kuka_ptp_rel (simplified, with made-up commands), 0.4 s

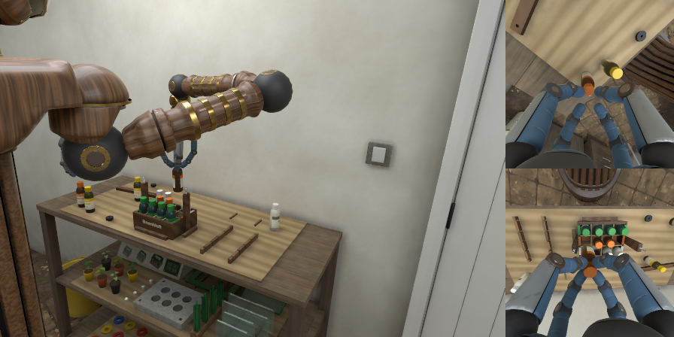R joints 40 106 -86 119 108 -82 34, 554 -62 1127, -2 7 -100, 71 71 4, 19, tips 0 -19 177, 20 0 178, -1 20 178, -20 -1 178. L joints 83 96 -95 122 -82 84 -53, 504 440 1011, -7 -8 -99, 0 -100 8, 32, tips 0 26 179, 26 0 178, 0 -26 179, -26 0 179. Torso joints 325. Base. Camera -371 -839 1497, 85 42 -30, 46 -89 5

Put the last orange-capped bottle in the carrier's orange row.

R: PTP_REL {A1 -0.47, A2 -0.95, A3 -2.56, A4 0.77, A5 -2.19, A6 1.87, A7 0.68}
R: GRIP(5.0)
L: PTP_REL {A1 0.34, A2 -0.05, A3 -0.10, A4 -0.29, A5 0.07, A6 0.07, A7 -0.44}
L: GRIP(32.4)
